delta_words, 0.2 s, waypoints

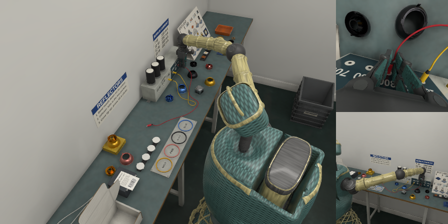R 58 1262 1707, -2 100 2, -42 1 -91, 11. Base. Camera 1322, -3 72 69, 100 5 0

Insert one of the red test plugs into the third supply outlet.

R left 2 down 1 tipaway 0 open 18 B500500500
